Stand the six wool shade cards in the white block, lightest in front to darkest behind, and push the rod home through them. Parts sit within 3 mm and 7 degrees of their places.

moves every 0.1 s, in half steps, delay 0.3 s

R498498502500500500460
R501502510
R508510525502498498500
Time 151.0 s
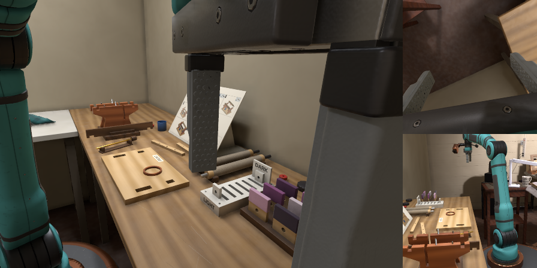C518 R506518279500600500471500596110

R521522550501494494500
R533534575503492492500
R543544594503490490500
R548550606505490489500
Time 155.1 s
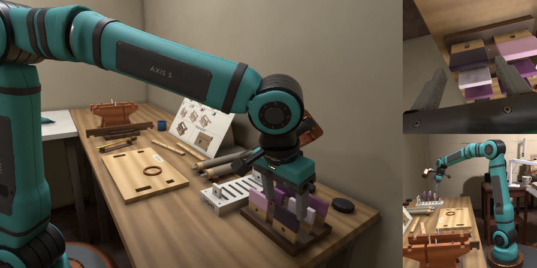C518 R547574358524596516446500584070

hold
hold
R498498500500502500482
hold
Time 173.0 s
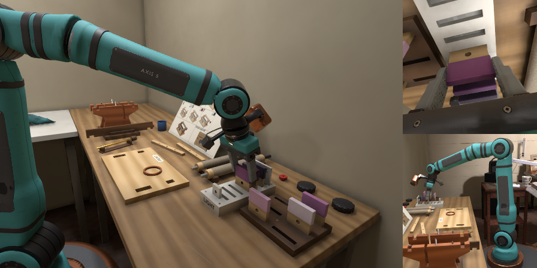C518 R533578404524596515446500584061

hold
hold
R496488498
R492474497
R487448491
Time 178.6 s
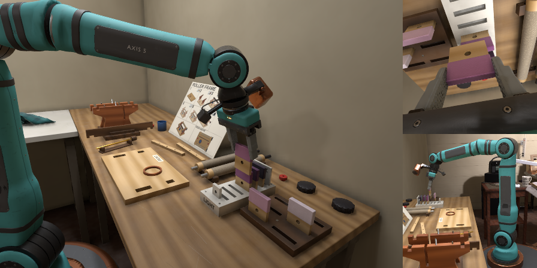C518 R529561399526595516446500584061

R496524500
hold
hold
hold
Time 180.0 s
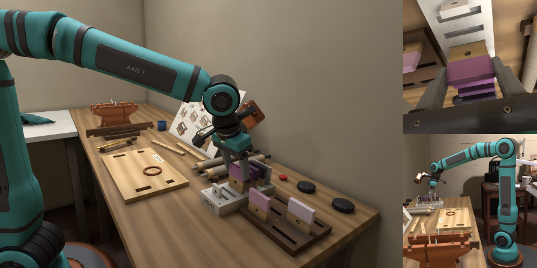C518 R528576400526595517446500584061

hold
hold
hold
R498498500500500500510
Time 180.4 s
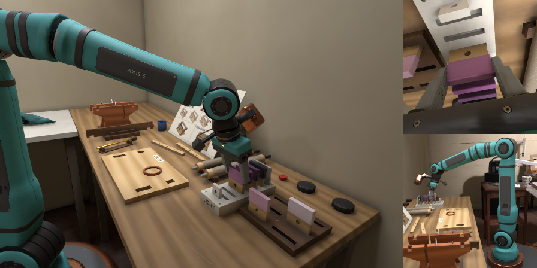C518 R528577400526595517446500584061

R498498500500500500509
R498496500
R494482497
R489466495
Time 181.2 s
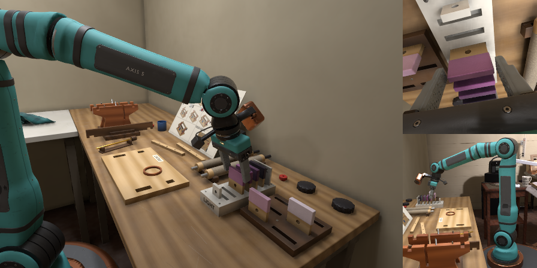C518 R527573399525595517446500584070

R520480432498500502500
R534508416
R542528412
R542534414498500502500
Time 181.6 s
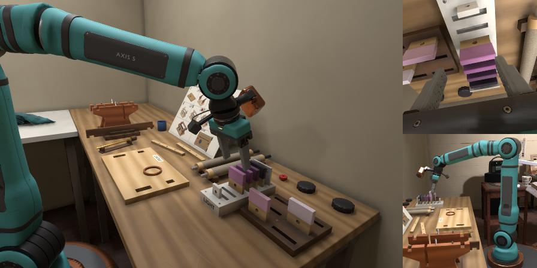C518 R526563392526595517446500584070

R534530431
R525520449
R513510473
hold
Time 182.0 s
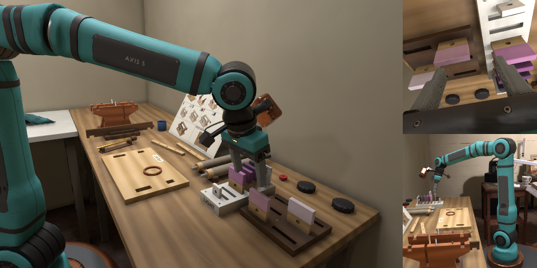C518 R533569378524596516446499584070

hold
hold
R500508504
R505520506
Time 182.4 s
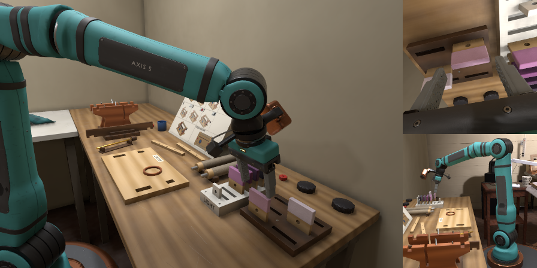C518 R535570374524596516446500584070

R509538507
R511546509
R509544507
R507534507
R502520504
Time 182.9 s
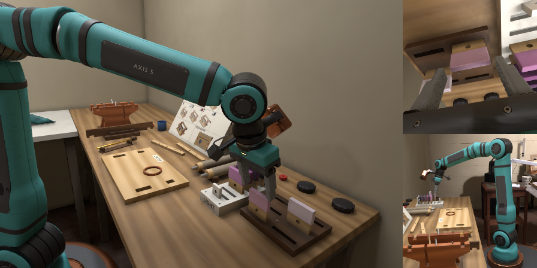C518 R537574375524596516446500584070

hold
hold
hold
R498498502500500500482
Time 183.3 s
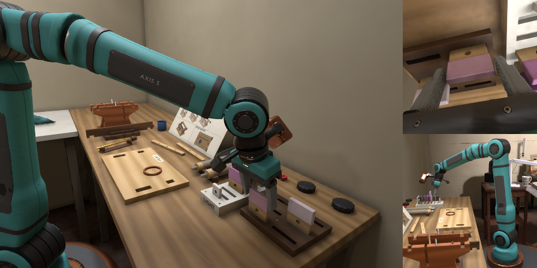C518 R538580376524596516446500584070

hold
hold
hold
R498488500
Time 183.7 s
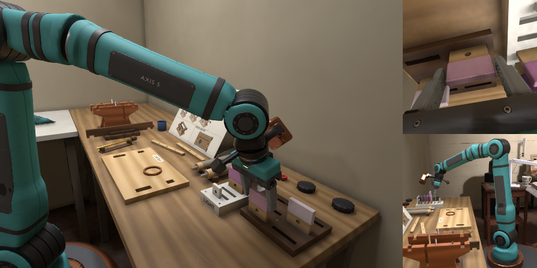C518 R538580376524596516446500584061

R498474500
R494454505
R491436511
R478436526
R462450548
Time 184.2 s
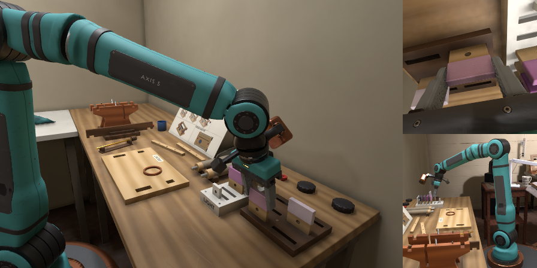C518 R538578376524596516446500584061

R444470570
R434484587
R432492585
R443502574500500500500
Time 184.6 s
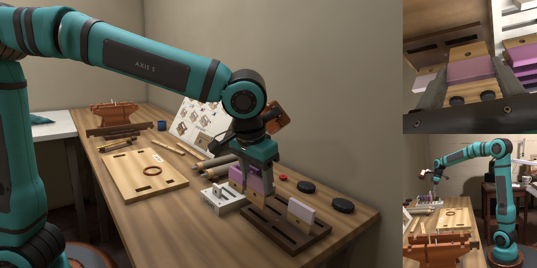C518 R534569381524596516446500584061

R457514554
R475524533
R487526515
hold
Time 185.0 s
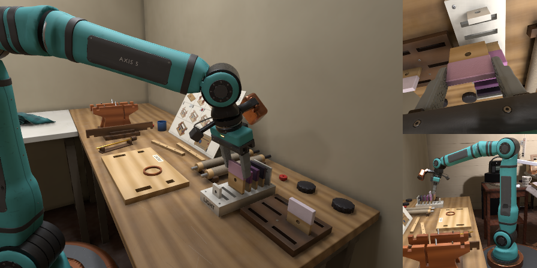C518 R524569394524596515446500584061

R498506500
hold
hold
hold
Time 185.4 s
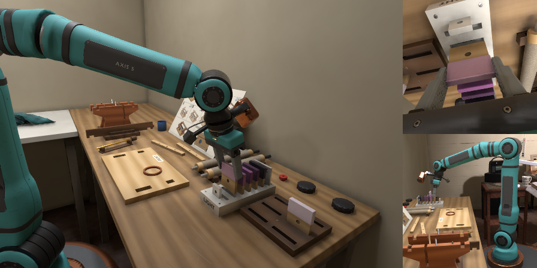C518 R522573397524596515446500584061

R498498500
R498502500
R500508500
R500510500
R500512500
R498512500
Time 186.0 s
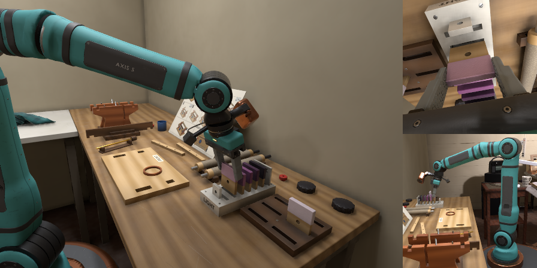C518 R522573397524596515446500584061

R498512500
R498512500
R498510500
R498508500
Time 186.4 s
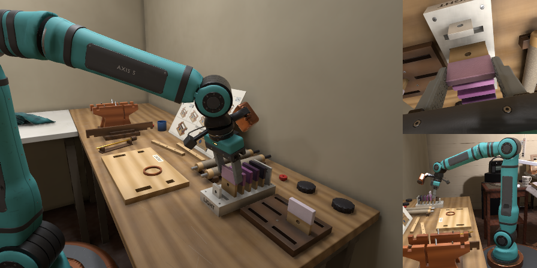C518 R522576397524596515446500584061

hold
hold
hold
R498498500500500500510
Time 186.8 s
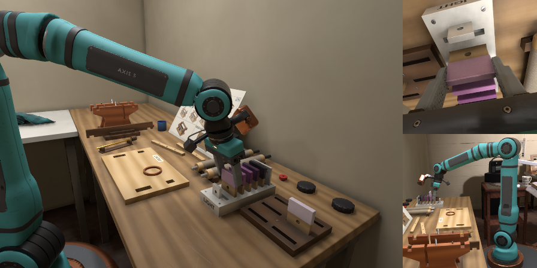C518 R522577397524596515446500584061

R498498500500500500509
hold
hold
R496490498
R492474497
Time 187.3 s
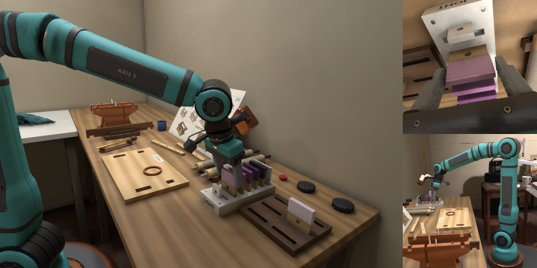C518 R522578397524596515446500584070

R487448491
R483420486
R488406475
R502408462
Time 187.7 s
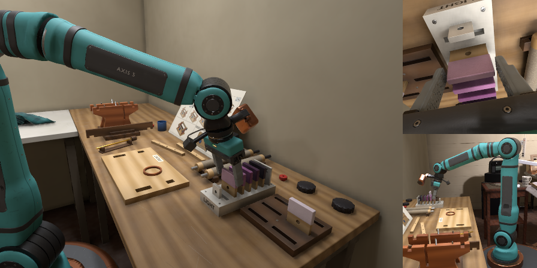C518 R521574396524596515446500584070

R527434449
R556466438
R578498430
R592520427500500498500
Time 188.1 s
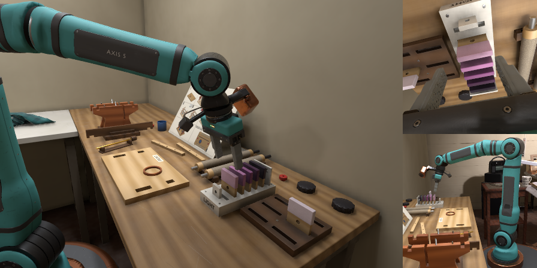C518 R521560391524596516446500584070

R595532425
R598538426
R594538429
R590536433500500498500
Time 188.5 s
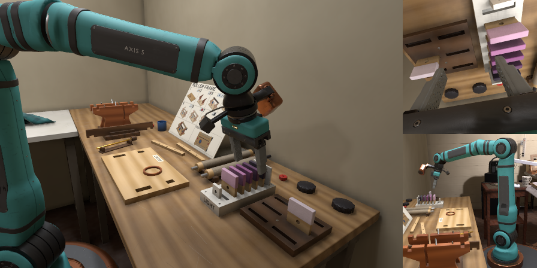C518 R538562378524596516446500584070

R577530443
R558522456
R538514472
hold
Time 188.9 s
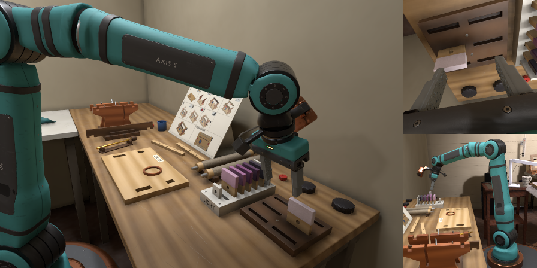C518 R551568368524596516446499584070

R506500495
hold
hold
hold
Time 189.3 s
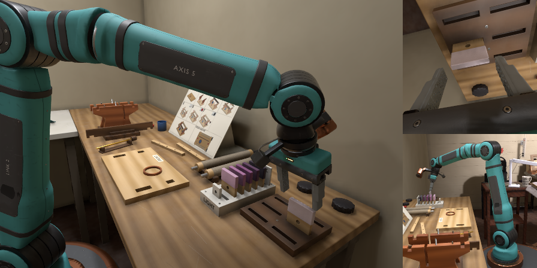C518 R557570364525596516446500584070

R500508504
R503520506
R509536509
R511544509
R511544509
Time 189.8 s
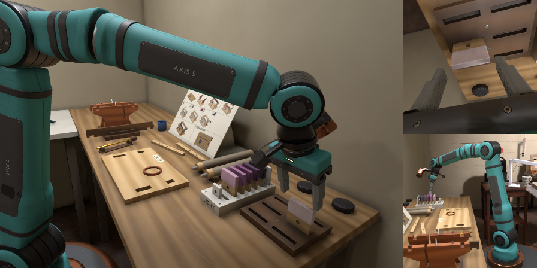C518 R557572364525596516446500584070

R507536507
R503520506
hold
hold
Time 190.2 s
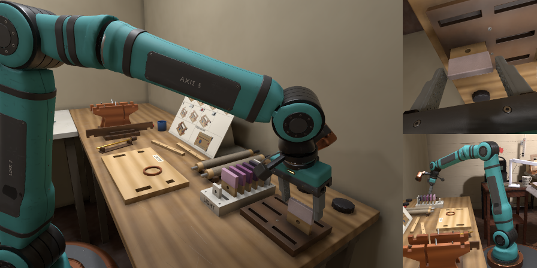C518 R559580366525596516446500584070

R498496500500502500482
hold
hold
hold
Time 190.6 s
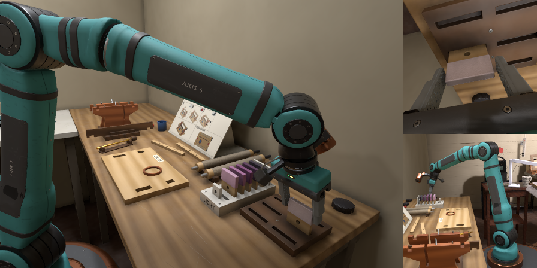C518 R559580366525596516446500584062

R498494502
R498480502
R496460502
R489430507
R477410514
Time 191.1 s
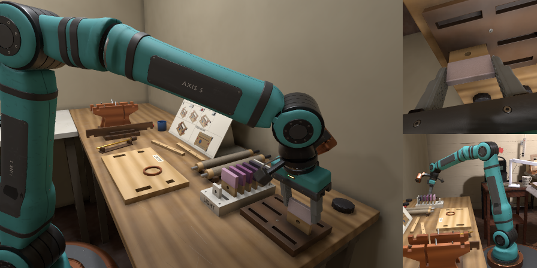C518 R559580366525596516447500585061

R453408531
R428420547
R405438561
R396448568
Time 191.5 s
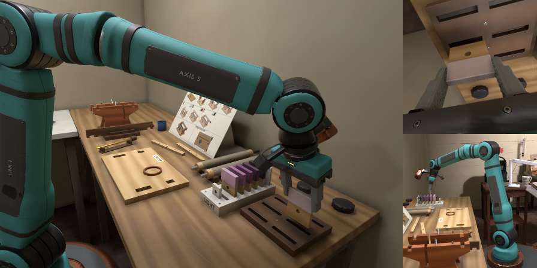C518 R556567368525596516447500585061

R392454570
R390460573
R390476571
R394494568
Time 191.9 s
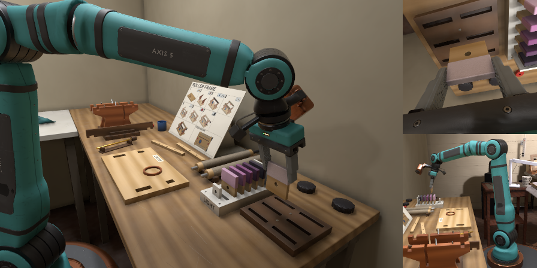C518 R542559377525596515447500585061

R411522557
R432544545
R454566528
R472576519
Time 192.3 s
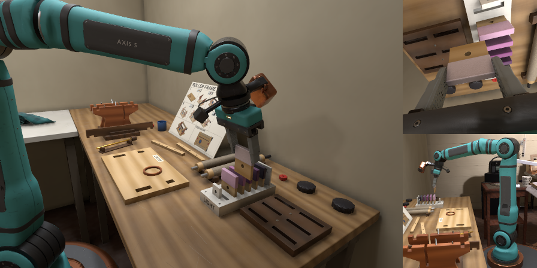C518 R523556389525596515447500585061

R483570510
R490556505
R496534500
hold
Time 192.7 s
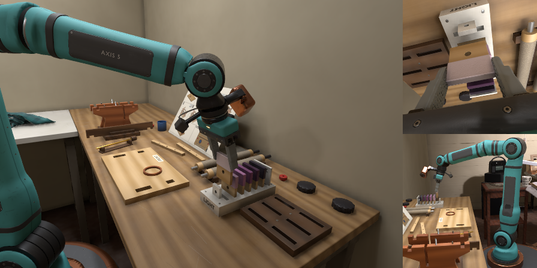C518 R517567393525596516447500585061

hold
hold
hold
R498500500
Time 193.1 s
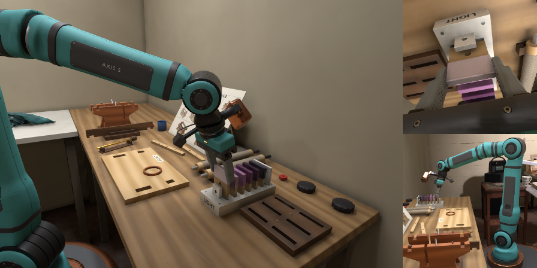C518 R516573393525596516447500585061

R498504500
R498508500
R500512500
R500512500
R498512500
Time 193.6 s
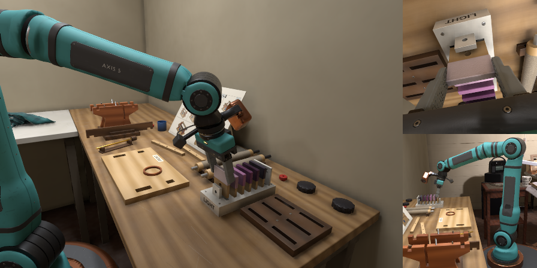C518 R516574393525596516447500585061

R498512500
R498512500
R498508500
hold
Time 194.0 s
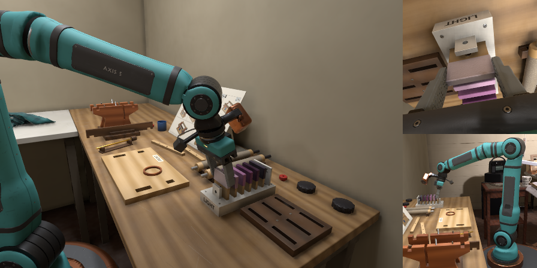C518 R517576393525596516447500585061

hold
R498498500
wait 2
R498498500500498498510
R498498500500498498509
hold
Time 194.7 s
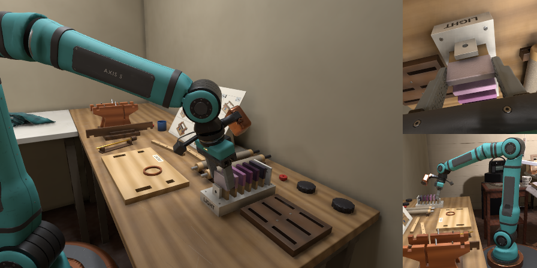C518 R517577393525596516447500585061

R498498500500500500500
R496488498
R492470497
R484448496
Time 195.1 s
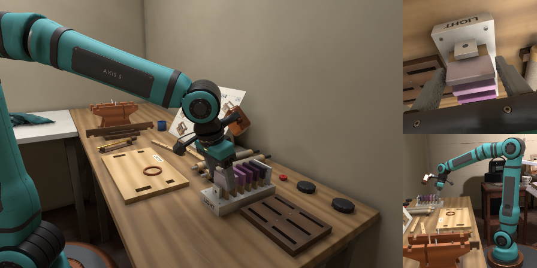C518 R516577393525595516446500584070

R472426497
R459426512
R445442539500496502500
R429470573502494502500
